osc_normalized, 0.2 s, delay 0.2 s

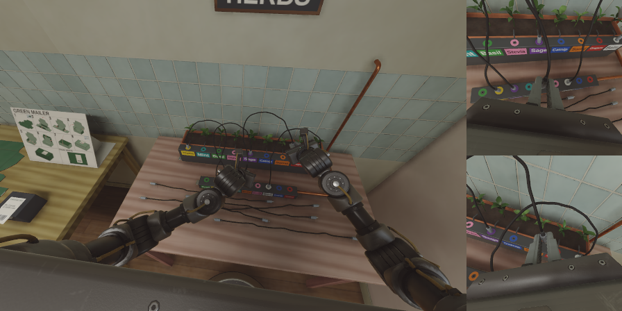R 666 -182 232, 83 10 -55, 34 -87 36, 11. L 540 14 180, 66 -20 -72, -31 -95 -3, 11. Base. Camera 126 9 802, 62 8 -78, 12 -99 0

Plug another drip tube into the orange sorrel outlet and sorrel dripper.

[0.039, 0.009, -0.129, 0.178, 0.029, 0.087, 1.00, 0.028, -0.013, -0.156, -0.084, -0.131, -0.115, 0.99, 0.000, 0.000, 0.000]
